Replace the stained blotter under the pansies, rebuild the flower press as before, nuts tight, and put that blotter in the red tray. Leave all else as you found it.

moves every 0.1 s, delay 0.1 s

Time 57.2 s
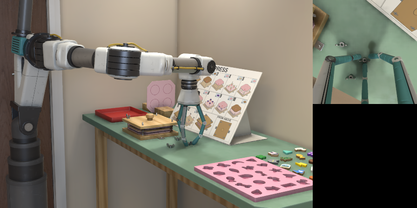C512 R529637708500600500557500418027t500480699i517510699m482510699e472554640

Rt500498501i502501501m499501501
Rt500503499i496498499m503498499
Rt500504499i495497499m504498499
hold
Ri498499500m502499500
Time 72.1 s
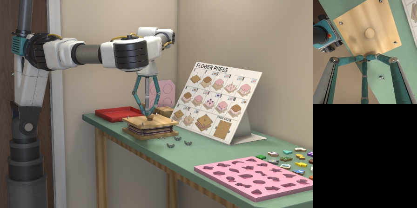C512 R493614729500600500586501449010t500489700i510505699m489506700e473549641

R528518462499511500500
R518532476
R508543489499504499500
R502546497
R499542500
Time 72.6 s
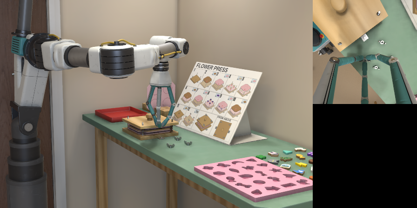C512 R503623716499600500579500439010t500489700i510505699m489506700e468552635

R498531500
R498520501t500503499i497498499
R499510501t500501500i499499500m501499500
Rt500499500i501500500m499500500
Rt500499500i501501500m499501500
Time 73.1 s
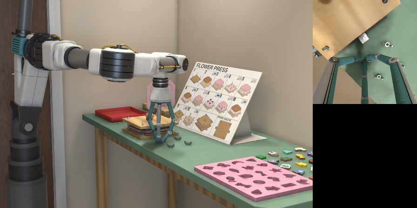C512 R503637716500600500579500438011t500489700i510505700m488506700e468555635

Rt500498500i502501500m498501500
Rt500497500i502502500m497502500
Rt500492500i506504500m494504500
Rt500489500i508505500m492505500
Rt500490500i508505500m492505500
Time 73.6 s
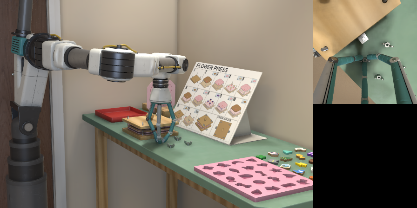C512 R503637716500600500579500438017t500486699i512507699m486508699e468555635

Rt500493501i506504501m494504501
Rt500498501i502502501m499501501
Rt500502499i496498499m504498499
Rt500503499
Rm504498499
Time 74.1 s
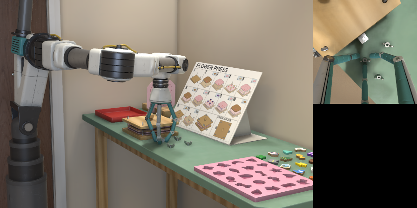C512 R503637716500600500579500438027t500479698i516510698m482510698e468555635

Ri498499500
Rt500502500m501499500
Ri499499500m501499500
R499492501t500501500
R499480501t500497501i503502501m497502501
R499464501t500493501i507504501m494504501
R498451502t500493501i508505501m493504501e498489497
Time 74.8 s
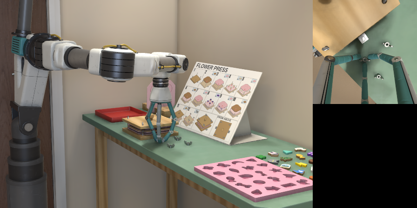C512 R503635716500600500579500438024t500480699i515509698m484509698e468554635

R495448509500503500500
R492451522500507500500t500494500i507504500m494504500
R488463539500512501500i505503500m495503500
R484478555500517501500
R480490565500521500500t500499500
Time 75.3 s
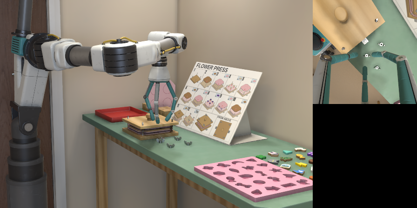C512 R501616722500600500574500433048t500470699i526515699m474515699e471550639

R478496569500523500500e539491554
R480498563500521500500e533491551
R484498550500517500500e524492541
R489498533501512500500
R493499516
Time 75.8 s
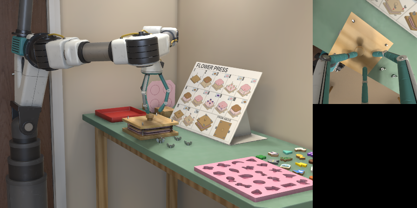C512 R494613748500600499552499414050t500469699i527516699m473516699e487545660

R497499506
hold
hold
hold
R499509500
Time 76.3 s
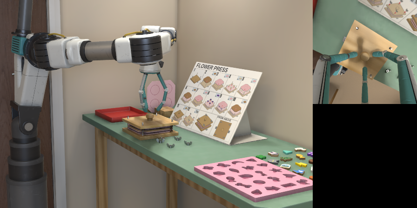C512 R493614752500600500547500412050t500469699i527516699m473516699e489545663

R498519500t500502500i498499500m502499500
R498524500t500504499i495497499m504497499
R499521500t500511497i486492496m514492496
R499513501t500502500i497498500m503498500
Rt500496502i504502502m496502502
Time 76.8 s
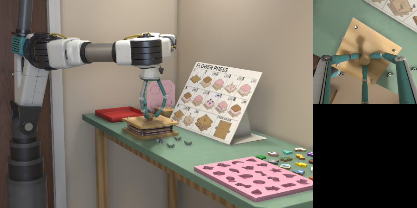C512 R493621752500600501547501412030t500477697i518510697m482511697e489548663

Rt500494502i508505503m493504503
Rt500502501i499499501m501500501
Rt500506500i495497500m505498500
Rt500506500m505497500
R499499500499500500500t500506500i495497500m505497500
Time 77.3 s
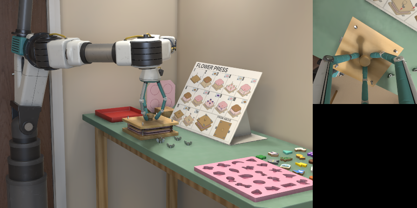C512 R493622752500600501547500412034t500476700i520512700m479512700e489548663

Rt500506500i495497500m505497500
Rt500506500i495497500m505497500
Rt500506497i493496497m507496497
Rt500516494i480489492m520488492
Rt500525490i469482485m532481485
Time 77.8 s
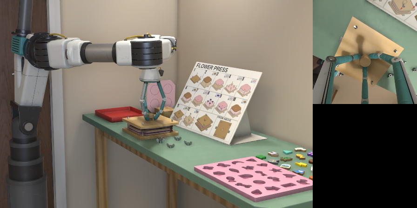C512 R493622752500600500547500412024t500482699i516509699m483510700e489548664

Rt500526490i468481484m533480483
hold
Ri470483485m532481484
hold
hold
hold
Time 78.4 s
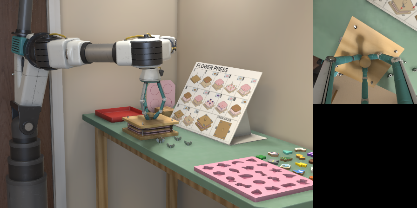C512 R493622752500600500547500412019t500484698i513508698m485509698e489548664

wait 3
R499492500
R499486500
R499481500
R498480500
R498481500
R499483501
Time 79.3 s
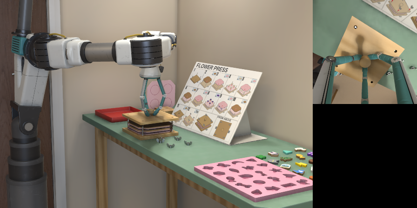C512 R493617752500600500547500412019t500484698i513508698m485509698e489546664

R499488501
R499492501
R498496500
hold
hold
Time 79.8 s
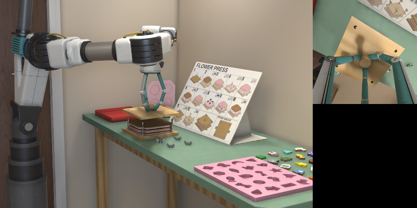C512 R493613752500600500547500412019t500484698i513508698m486509698e489545664

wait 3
R499499501
hold
hold
R502496494
R507494485
R517494468e483501468
R526495454e475502456
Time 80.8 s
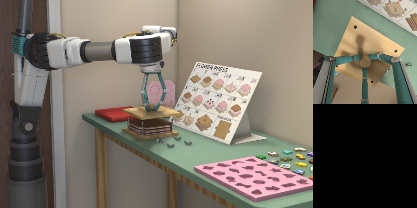C512 R494613750500600500547500412019t500484698i513508698m486509698e488546662

R533497443
R535497438
R535498437
R535498437
R536498437
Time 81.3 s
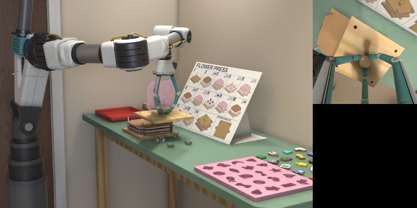C512 R509612725499600500547500412019t500484698i513508698m486509698e474548642

R536498437
R536498437
R536498437
R536498437
R535500439
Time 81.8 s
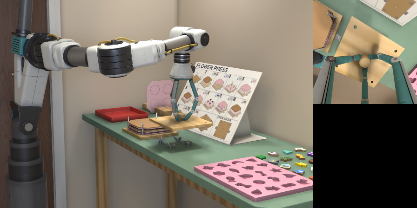C512 R523612700499600500547501412019t500484698i513508698m486509698e466551633

R531506445500501499500
R526515454
R517530469
R508543484
R502546495t500523491i469483485m532480484
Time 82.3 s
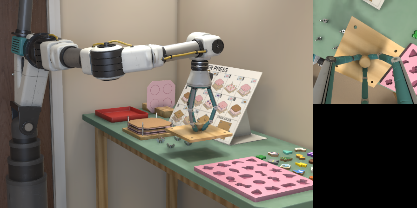C512 R536619677500600501546501411019t500484698i513508698m486509698e461553629

R499540500
R498528501
R498517501t500518494i477487490m524485489
R498508501t500506498i492496497m509495497
Rt500499500i501500500m499500500
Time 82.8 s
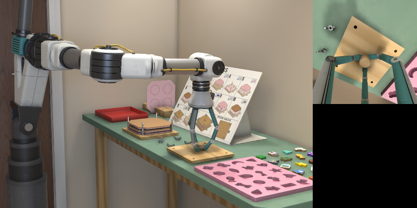C512 R537634677500600500546500411019t500484698i513508698m485509698e460554629

Rt500499500i501501500m499501500
Rt500499500i501501500m498501500
Rt500499500i502501500
Rt500494500i506503500m495503501
Rt500489501i511506501m491505501
Rt500489501i511507501m489506501
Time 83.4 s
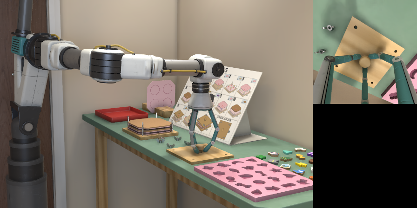C512 R536634677500600500546500411027t500480698i517510698m483510698e460554629

R499499500t500494501m490506501
Ri505503501m493504501
Ri501500501m497501501
Rt500506499i493496499m507496499
Rt500514496i483490495m518490495
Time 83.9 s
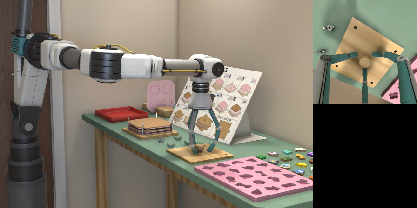C512 R537634677500600500546500411049t500470699i527516699m472516699e460554629

Rt500521494i474485491m528484491
Rt500494502i506503502m495503502
Rt500488504i512507504m488507504
Rt500487504i514508504m486508504
Rt500491502i509505502m490506502
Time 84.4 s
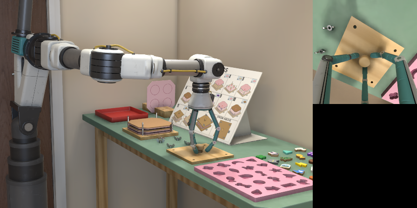C512 R537634677500600500546500411041t500473700i523513699m477513699e460554629

R499497500t500492500i508505501m492505501
R499488500t500493500m493504501
R499475501i506504500m493504500
R498461502t500496499i505503499m495503499
R494454507t500492499i507504499m494503499
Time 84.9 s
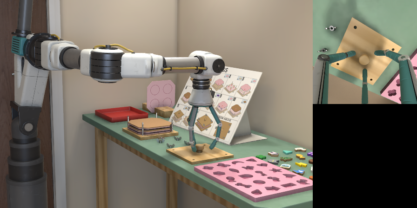C512 R537628677500600500546500411066t500462700i535520700m465520700e460554629

R487456519t500487499i509505499m491505499
R479464533t500485500i512507500m488507500
R471478547t500484500i514508500m486508500
R466489556t500484500i515508500m486508500
R463496560t500484500i515508500m486508500
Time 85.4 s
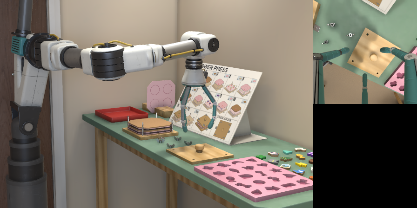C512 R529615691501600500546500411111t500438699i554531700m447531700e463552631

R462498561t500484500i515508500m485508500
R462499562t500484500i514509500m485509500e521497519
R462499562500499501500t500483500i514509500m485509500
R463499562t500483500i514508500m486508500
R462499562i510506500m490506500
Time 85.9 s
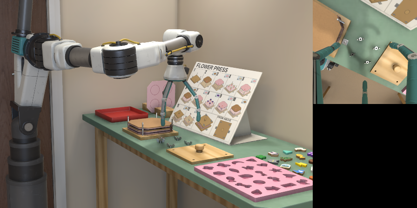C512 R515615714500600499546499411163t500412700i576544700m424544700e469551637

R462499561t500495500
R462499561e528497535
R463498560
R466500556
R473504544
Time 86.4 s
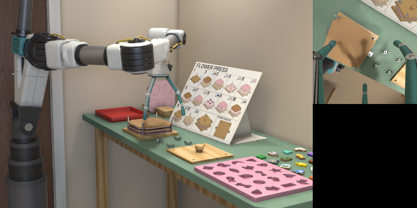C512 R499615742500600499547499412175t500404700i583549700m416548700e485550656

R481508530
R489507515
hold
R498500501
hold
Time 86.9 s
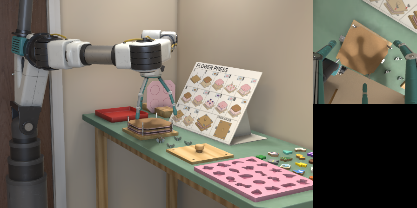C512 R494617750500600500547500412175t500404700i583549700m416548700e489551662

hold
R499508500
R499517500
R499525500
R499526500
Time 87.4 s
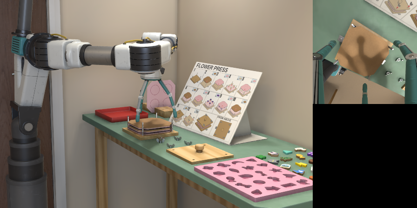C512 R494621750500600500547500412175t500404700i583549700m416548700e488552662

R499522501
R498517501
hold
hold
R499500500
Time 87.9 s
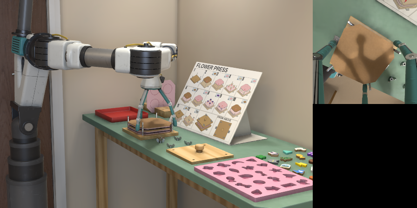C512 R494629750500600500547500412175t500404700i583549700m416548700e488555662

Rt500503500i498498500m503498500
Rt500508500i493495500m508496500
Rt500512500i490494500m510494500
Rt500512500i491495500m509495500
Rt500503502i496498502m504497502
Rt500503503i494495504m507495504
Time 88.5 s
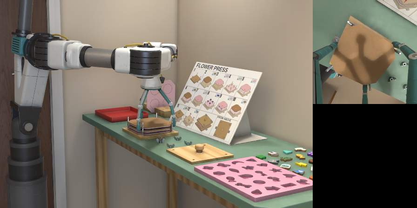C512 R494629750500600500547500412166t500412698i578546698m422546698e488555662

hold
Rm506495502
Rt500506501i494497502m505496502
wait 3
R499493501t500504502i495495502m507495502
R499488501
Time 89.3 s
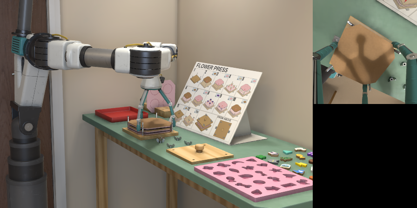C512 R494629750500600500547500412167t500410700i578546700m422545700e488555662

R499481501
R499478501i494497502m505497502e499490498
R499476501
R499476499
R504482491
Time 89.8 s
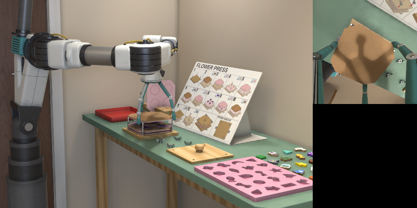C512 R494622750500600500547500412167t500410700i578545701m422545700e488552662

R510489480t500505501i495496502m506496502
R518495467
R523498457
R527499451
R528499449
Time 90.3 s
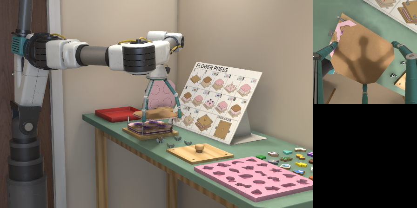C512 R502618737500600500547500412167t500410700i578545701m422545700e481552650

R528499448
R528499449
R527499451
R525501455
R518508466
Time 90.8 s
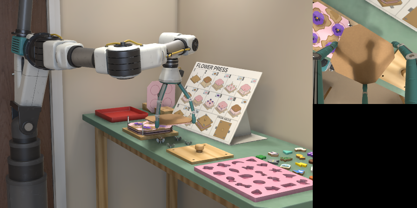C512 R513618717499600500547501412167t500410700i578545701m422545700e472553640

R511517479
R504524491
R501529497
R499528500500500499500
R498527500
